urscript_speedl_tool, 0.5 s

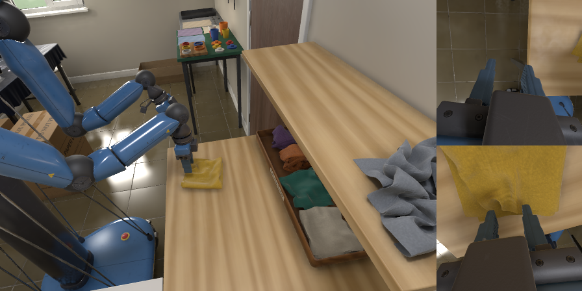R -160 622 630, 0 100 0, -3 0 -100, 38. L -214 577 851, 42 91 -1, -2 0 -100, 40. Base. Camera 668, -5 65 76, 100 8 0

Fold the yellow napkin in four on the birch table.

speedl(in_tool([0.013, -0.010, 0.057, 0.00, -0.01, 0.05]), a=5) # right
rq_move(152) # right
speedl(in_tool([0.000, 0.000, 0.000, 0.00, 0.00, 0.00]), a=5) # left
rq_move(146) # left
set_base([0.000, 0.000, 0.000])
